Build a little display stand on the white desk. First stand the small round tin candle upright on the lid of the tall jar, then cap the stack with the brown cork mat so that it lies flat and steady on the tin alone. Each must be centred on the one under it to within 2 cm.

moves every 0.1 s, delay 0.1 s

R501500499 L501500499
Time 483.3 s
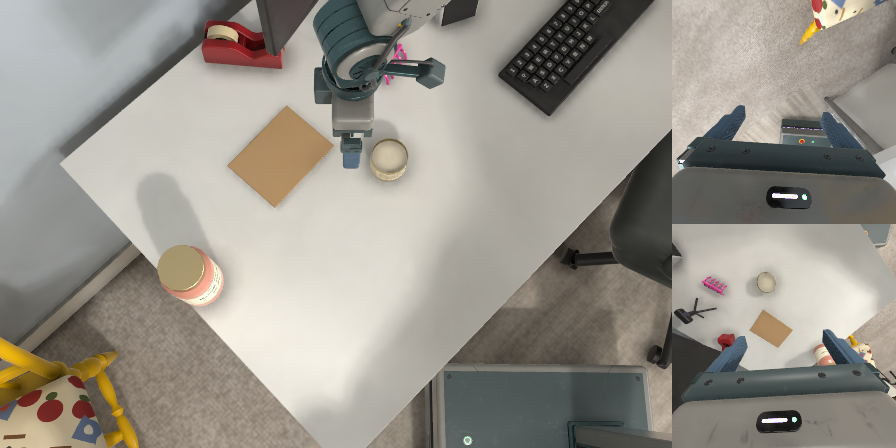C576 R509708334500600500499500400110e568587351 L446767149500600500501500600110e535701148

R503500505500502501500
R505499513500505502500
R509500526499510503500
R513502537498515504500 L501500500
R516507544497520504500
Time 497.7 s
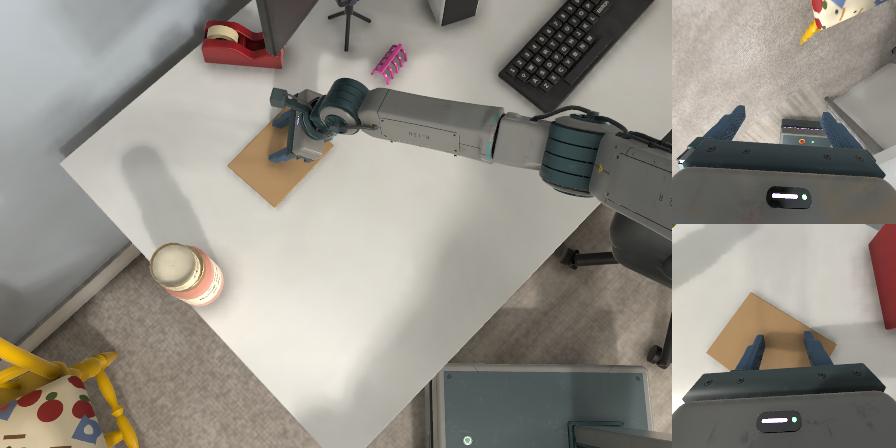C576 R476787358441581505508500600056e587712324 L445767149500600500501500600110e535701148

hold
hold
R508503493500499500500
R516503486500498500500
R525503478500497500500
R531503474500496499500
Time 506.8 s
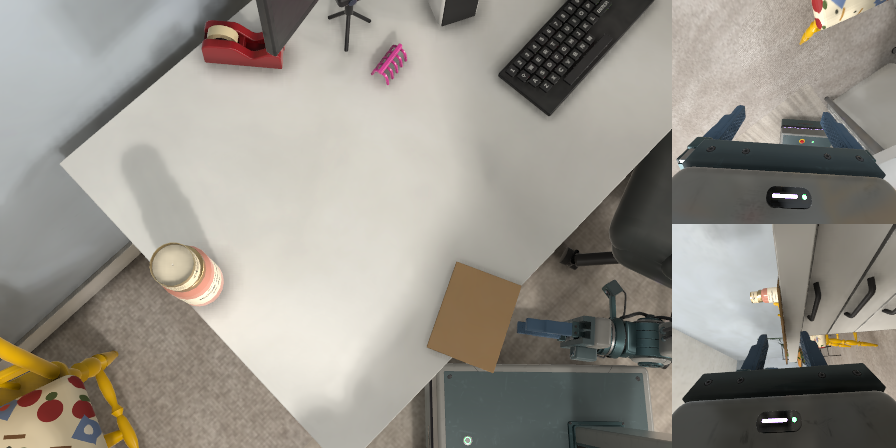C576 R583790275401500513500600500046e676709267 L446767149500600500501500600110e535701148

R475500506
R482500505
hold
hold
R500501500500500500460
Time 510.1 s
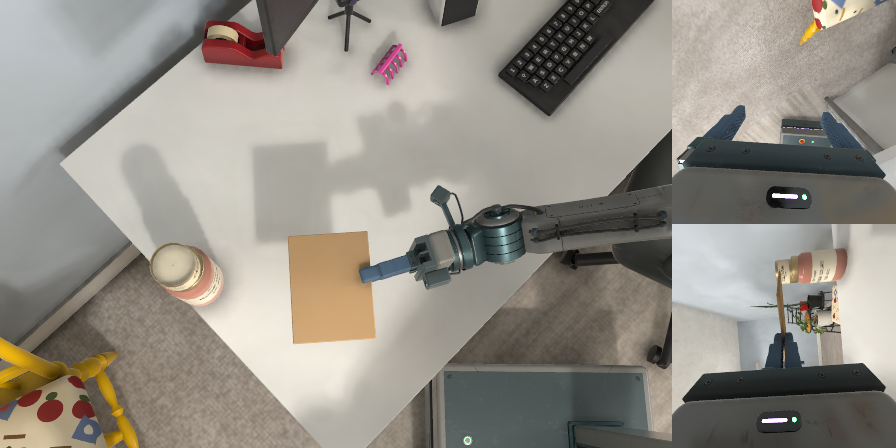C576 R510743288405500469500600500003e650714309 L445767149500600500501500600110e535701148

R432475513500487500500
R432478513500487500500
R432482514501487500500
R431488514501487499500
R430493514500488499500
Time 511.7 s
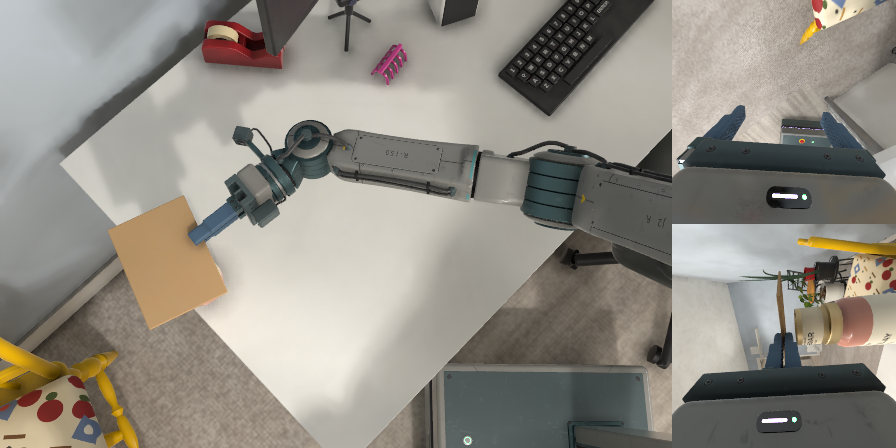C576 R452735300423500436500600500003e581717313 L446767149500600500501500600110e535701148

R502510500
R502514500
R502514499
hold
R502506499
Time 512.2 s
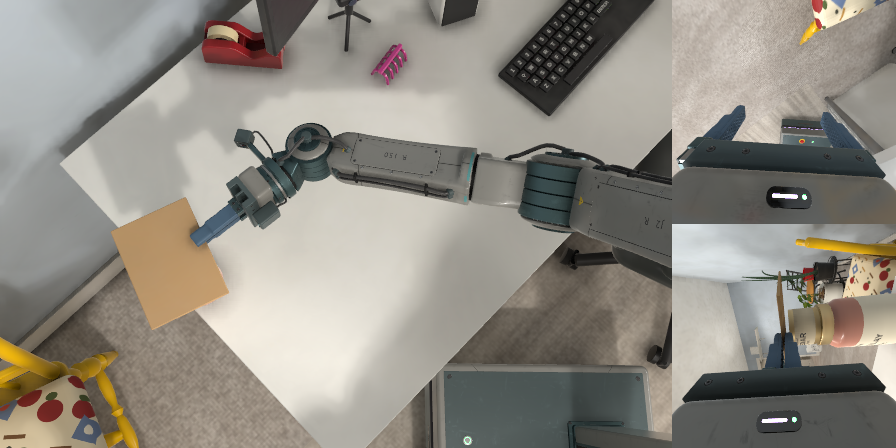C576 R452739300423500436500600499003e580717312 L445767149500600500501500600110e535701148

hold
hold
hold
R501501500501500499527
hold
hold
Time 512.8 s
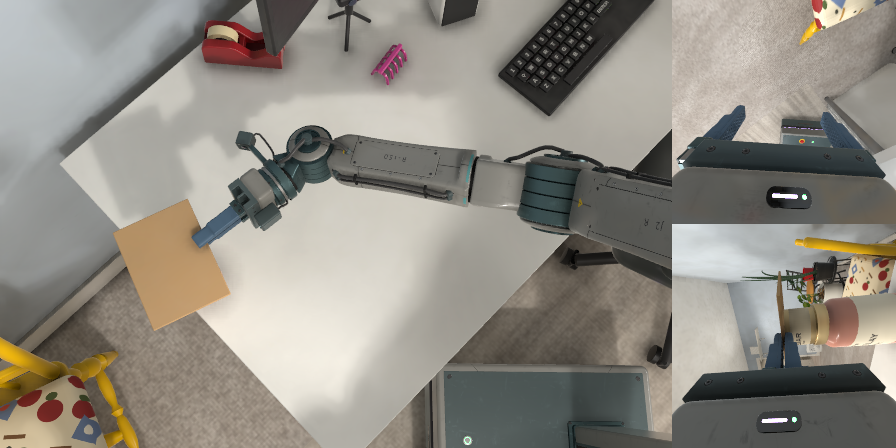C576 R453740300423499437500600499003e579717312 L445767149500600500501500600110e535701148

R501501500500500500500
hold
hold
R504500502
R510500507
R520500515500500500540
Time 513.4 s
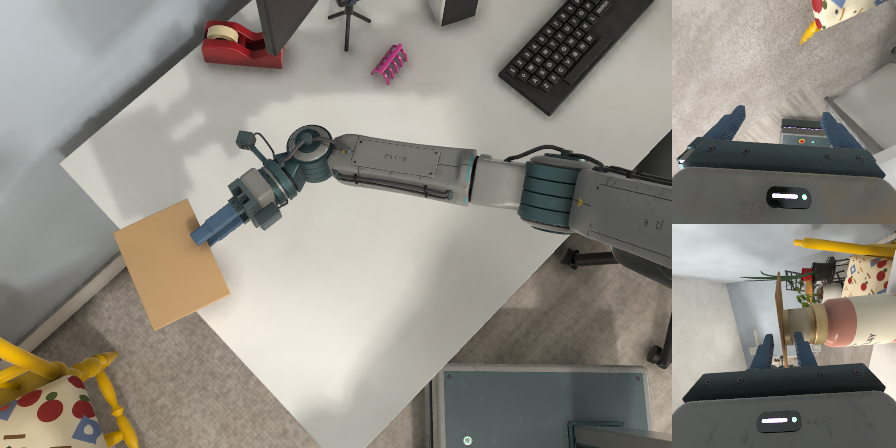C576 R453740300423500437500600500030e580717312 L445767149500600500501500600110e535701148

R531500524500500500540
R538499529500500500540
R541500532500500500540
R537500529500500501540
R530500523500500501537
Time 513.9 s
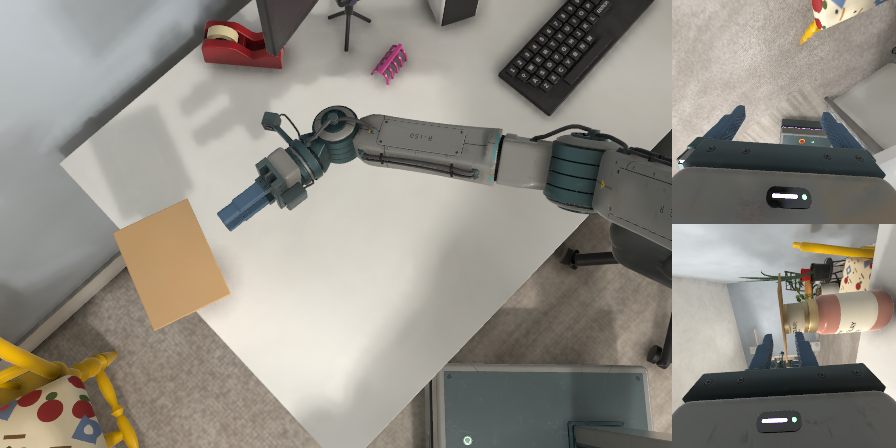C576 R464740309423500437501600500042e590716320 L446767149500600500501500600110e535701148

R520500515
R512500508
hold
hold
hold
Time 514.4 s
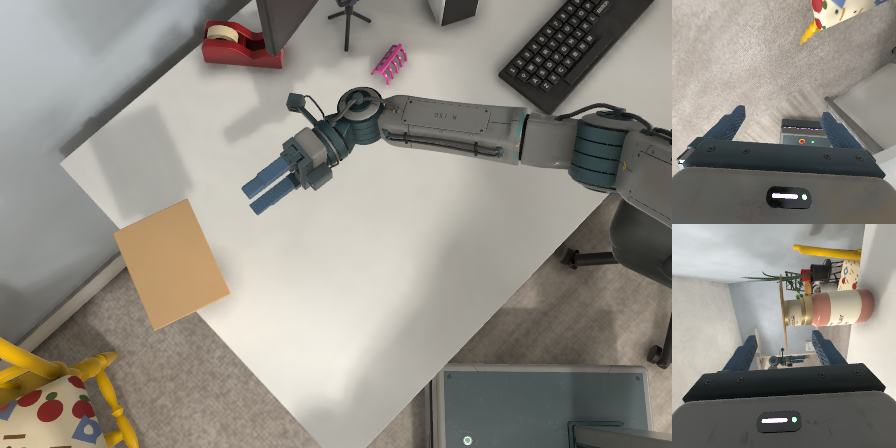C576 R472740316423500437500600500079e597713325 L445767149500600500501500600110e535701148

hold
hold
hold
hold
hold
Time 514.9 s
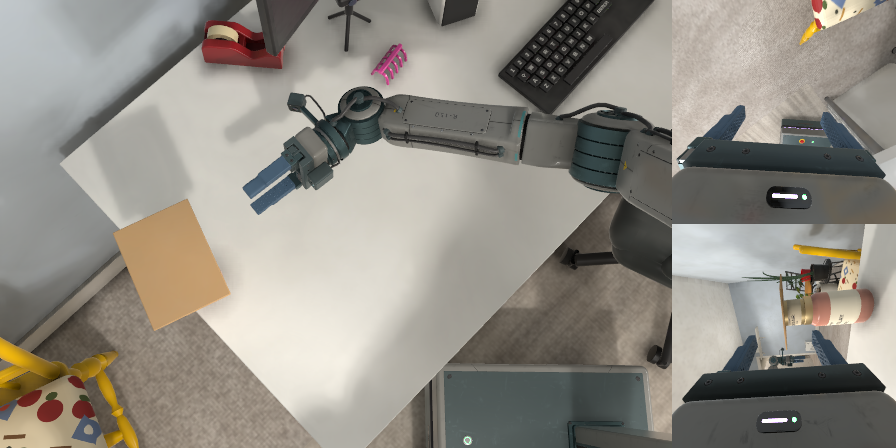C576 R472740316423500437500600500079e597713326 L445767149500600500501500600110e535701148

hold
hold
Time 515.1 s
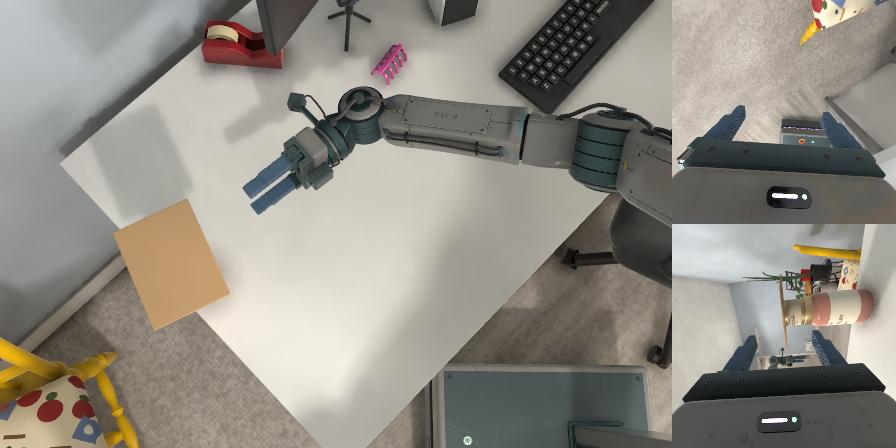C576 R472740316423500437500600500079e597713326 L445767149500600500501500600110e535701148

hold
hold
hold
hold
hold
hold
hold
R501500499
hold
hold
R501500499
done
